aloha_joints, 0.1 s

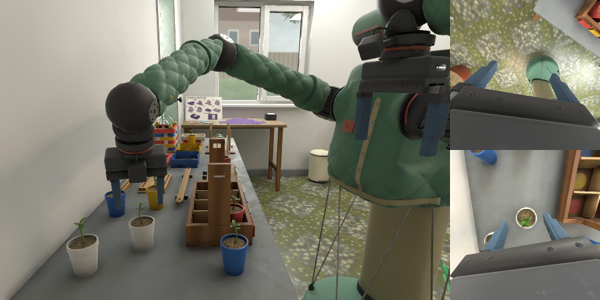R joints 112 -3 -121 68 -65 85 -29, 862 158 113, 0 -28 -96, -100 0 0, 72. L joints 110 82 -82 135 -68 107 -123, 472 399 270, 0 0 -100, 0 -100 0, 110. Torso joints 530. Base. Camera 850 718 351, -29 -93 -23, -95 30 1
[1.923, 1.423, -1.435, 2.360, -1.187, 1.868, -2.143, 1.00, 1.947, -0.049, -2.110, 1.182, -1.133, 1.484, -0.514, 0.66, 0.530, 0.000, 0.000, 0.000]

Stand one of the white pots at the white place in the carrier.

[1.923, 1.422, -1.435, 2.360, -1.187, 1.868, -2.143, 1.00, 1.915, -0.052, -2.123, 1.186, -1.154, 1.455, -0.501, 0.66, 0.530, 0.000, 0.000, 0.000]
